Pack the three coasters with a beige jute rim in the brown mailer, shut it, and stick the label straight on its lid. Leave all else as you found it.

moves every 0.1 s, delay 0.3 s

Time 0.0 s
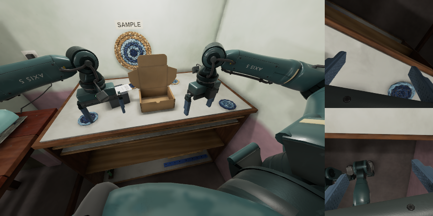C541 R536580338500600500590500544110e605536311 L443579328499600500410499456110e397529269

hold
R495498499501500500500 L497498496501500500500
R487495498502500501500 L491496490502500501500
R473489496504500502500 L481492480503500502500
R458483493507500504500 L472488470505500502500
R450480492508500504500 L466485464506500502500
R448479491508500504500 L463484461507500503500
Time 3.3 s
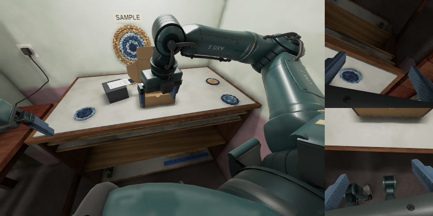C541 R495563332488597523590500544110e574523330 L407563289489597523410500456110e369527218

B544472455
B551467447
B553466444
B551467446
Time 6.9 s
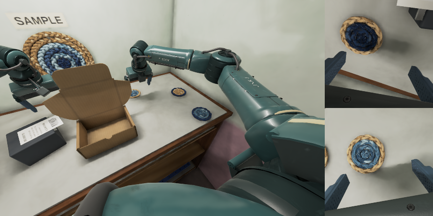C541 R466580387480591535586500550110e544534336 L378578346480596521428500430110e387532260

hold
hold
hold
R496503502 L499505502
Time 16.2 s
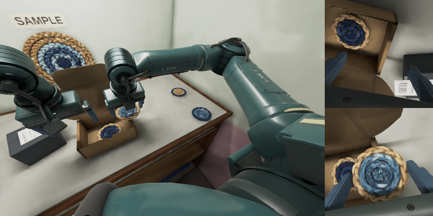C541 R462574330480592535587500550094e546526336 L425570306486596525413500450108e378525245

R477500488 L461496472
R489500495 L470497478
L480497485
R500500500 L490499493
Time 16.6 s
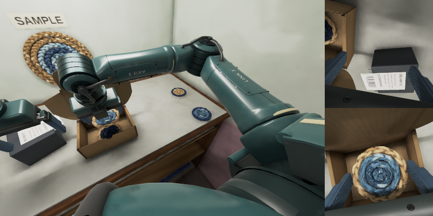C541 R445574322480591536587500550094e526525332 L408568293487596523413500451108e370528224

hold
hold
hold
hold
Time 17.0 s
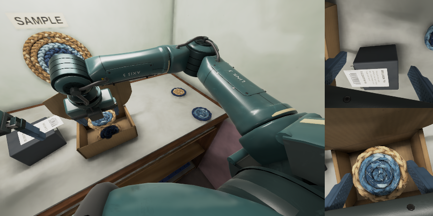C541 R443574321479591536587500550094e523525331 L400567287487596523413500451108e367530213

R500507501
R500515501
R501527502499500499500
R501535502
R500534502
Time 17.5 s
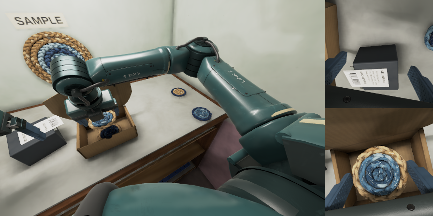C541 R443576321479591536587500550094e523525331 L400567287487596523413500450108e367530213

R500527501
R500517500
R500509500
R500504500
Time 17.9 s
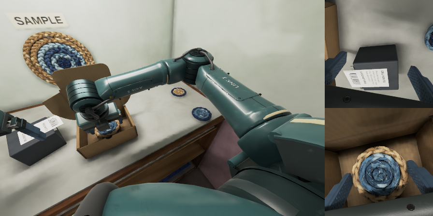C541 R443589322480592535587500550094e522532332 L400567287487596523413500450108e368530213

R500501500500500500514
hold
hold
hold
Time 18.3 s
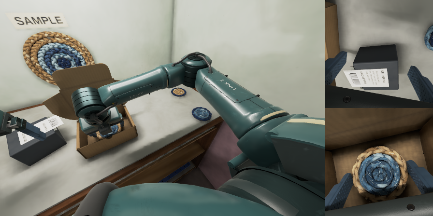C541 R443593322480592535587500550094e522534332 L400567287487596523413500450108e368530213

R500499500
R500493500
R500484500
R501471499
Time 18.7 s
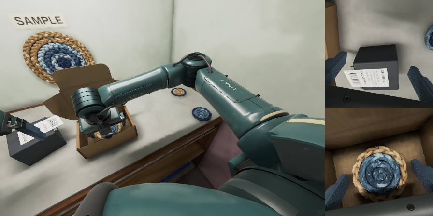C541 R443593322480592535587500550108e522534332 L400567287487596523413500450108e368530213

R503460497
R509458490498500499500
R517463483495500497500
R526473475493500495500
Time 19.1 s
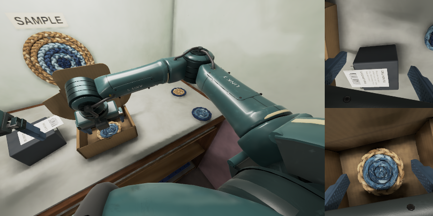C541 R444584321480591535587500550108e523531332 L400567287487596523413500450108e368530213

R530484471492500495500
R525491475493500496500
R516495484495500497500
R508498492
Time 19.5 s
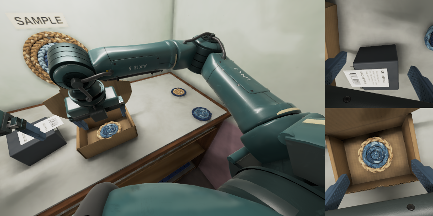C541 R452570313484595528586500550108e526523332 L400567287487596523413500450108e368530213

hold
hold
hold
B499500503
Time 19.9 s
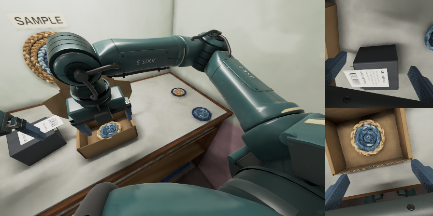C541 R458568307487597523586500550108e529522332 L400567287487596523413500450108e368530213

B499499511
B499498523
B499497536
B498496548
B498495557
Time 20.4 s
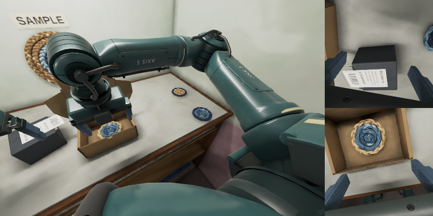C541 R458568307487597522586500550108e529522332 L400567287487596523413500450108e367530213

B497494565
B497494573
B497494577
B497493581
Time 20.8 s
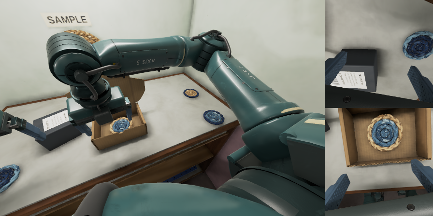C541 R458568307487597522586500550108e529522332 L400567287487596523413500450108e368530213

B497493579
B497493578
B498494575
B498494569
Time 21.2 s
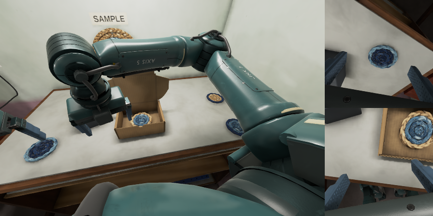C541 R458568307487597522586500550108e529522332 L400567287487596523413500450108e368530213

B498495561
B498495552
B498496542
B498497530
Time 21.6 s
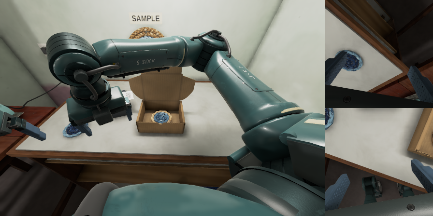C541 R458568307487597523586500550108e526522333 L400567287487596523413500450108e368530210

B499499517
hold
hold
hold
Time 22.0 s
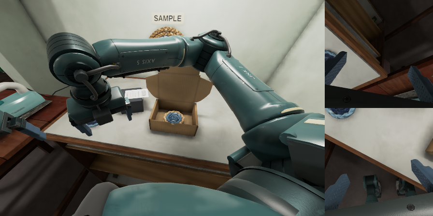C541 R458568307487597523586500550108e529522332 L400567287487596523413500450108e367530213

hold
hold
R509500502500501500500 L501499501500499497495
R520500504500502500500 L502498502499498494500
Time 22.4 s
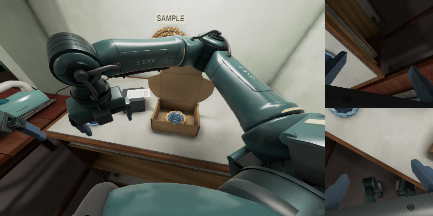C541 R458568307487597523586500550108e529522332 L400567287487596523413500450108e367530213

R535500507499503500500 L504495504498496490500
R546500509498505499500 L506494506497494486500
R554500510498506499500 L507493508497493483500
R555500511499506499500 L506492508497493482495
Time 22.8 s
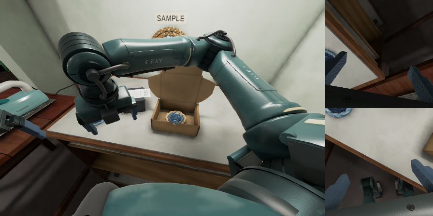C541 R461568308487597523587500549108e532522333 L401567288491597522414503449108e368530213

R556500511499505499500 L506492507497493483500
R556500511498505499500 L506492507497493483495
R555501511498506499500e563508484 L507492507497493483500
R555500511498506499500e563508477 L506492508497493483495
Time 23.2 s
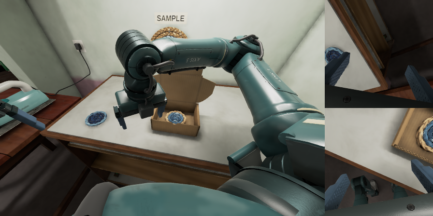C541 R485568313490597522591500542108e553524335 L404563291514597518423522440098e368531215

R556500511499506499500e562509470 L506491508498493483500
R556500511499506499500 L506491508497493483495
R555500510499505499500 L506491508497493482500
R556500511498505499500 L506490508497493482495
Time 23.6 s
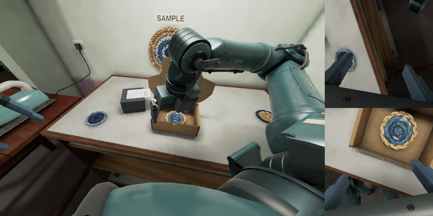C541 R508568317492598520594501534108e580528329 L406560294536592516437537432088e368532216

R556500511498506499500 L506490508497493483500
R555500511498506499500 L506490508497493483495
R554500512499506499500 L506491508497493483500
R555500514499506499500 L505490508497493483495
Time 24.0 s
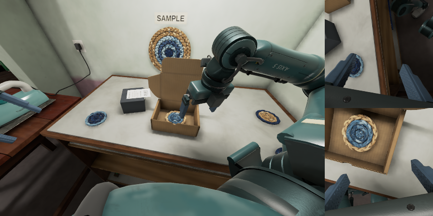C541 R532568321494598518596501527108e604534311 L409556297557581517455548425078e367534217

R551501520499506499500 L505489509498493483500
R546502529500507500500e509508474 L505489509498493482495e499503498
R538504540500507500500 L504490509497493482500e499505498
R528505547501506499500 L504489509497493483495e501506499
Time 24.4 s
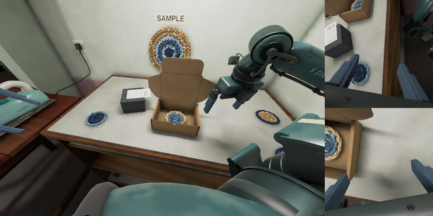C541 R555568326496599517598501519108e619540289 L411552301573565520475553419068e367537217

R519506553501506499500 L504490509497493483500
R512506556501506500500 L504490509497493483495
R508506557502506500500 L504488509497493482500
R503507556502506499500 L503489509497493482495
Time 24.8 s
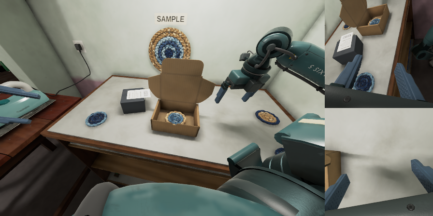C541 R570570343498599517600501509108e621541283 L413547304585546526497553415058e367539217

R492507554502507499500 L503489509497493483500
R478507551501507500500 L503489509497493483495
R464506543501507500500 L502489509497493483500
R454505534501506500500 L501490509497493484495
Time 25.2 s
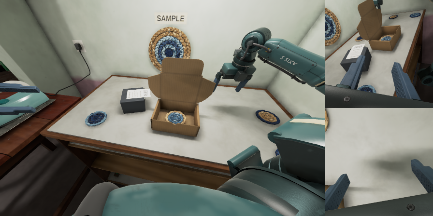C541 R573573366499598518600500501108e616539295 L415542308591525534519547414048e367543216

R448505525500506500500e464496537 L501492507498495487500
R445505521500506500500e462493534 L501495504499497491495
R446504519500506499500e460495531 L501498502500498496500e500500498
R450503517500505500500 L500499500500499499497
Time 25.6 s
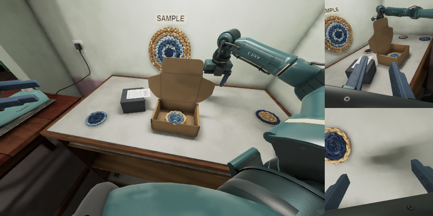C541 R559575382501598518600501491108e604538312 L416538312591505542537537415038e367546215

R461503514500504500500
R474503510
R487501504500501500500
R496500501
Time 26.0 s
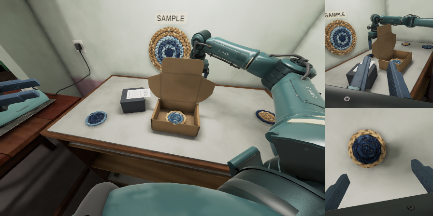C541 R537577390503599517599500483108e587536325 L416537312590500544541534415030e367547214

hold
hold
hold
hold
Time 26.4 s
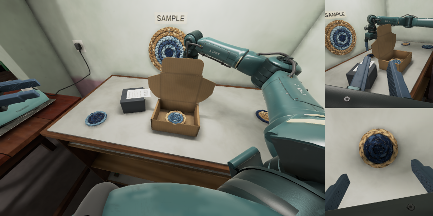C541 R533578392504599517598500481108e581536329 L416537312590500544541534415030e367547214

L501500501
hold
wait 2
R501504503
R502510506
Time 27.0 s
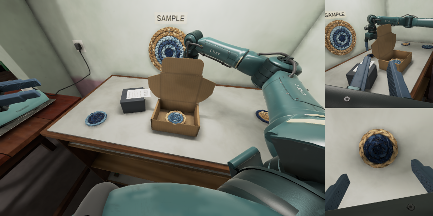C541 R533577392503599517598500481108e581536329 L416537313590500544541534415030e367547214

R503519512
R504525516
R504528516501500501500
R504528513
R502524507
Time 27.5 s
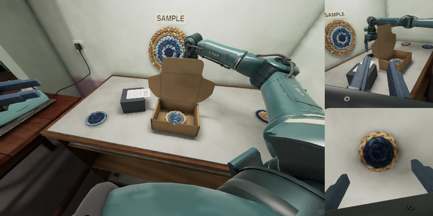C541 R534581394503599517598500481108e580537329 L416537313590500544541534415030e367547214

R500519503
R500512501
R500507500
R500504500
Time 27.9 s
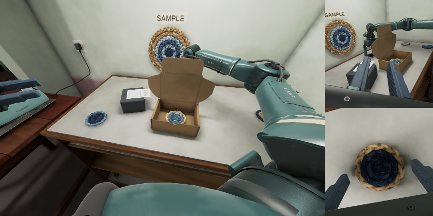C541 R535591399503598517598501481108e578541330 L416537313590500544541534415030e367547214

hold
hold
R500499500500500500495
hold
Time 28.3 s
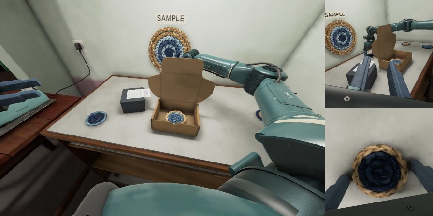C541 R535596400503598518598501481108e578543330 L416537313590500544541534415030e367547214

R500500500500500500495
hold
R500500500500500500495
hold
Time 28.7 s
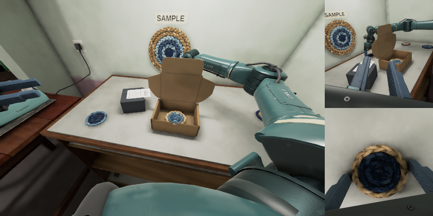C541 R535596400503598518598501481103e578543330 L416537313590500544541534415030e367547214

R500500500500500500495
hold
hold
hold
R500493500 L500500500492500496500
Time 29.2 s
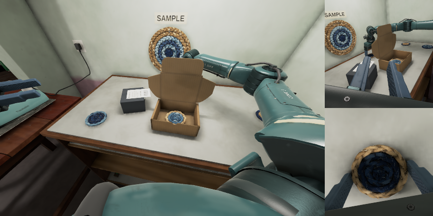C541 R535596400503598518598501481095e578543330 L416537313590500544541534415030e367547214

R501485499 L500500500481500491500
R505473498 L500500500470500485500
R513466495 L500500500462500481500
R526465490 L500500500458500479500
R539470486 L500500500457500478500e499488499
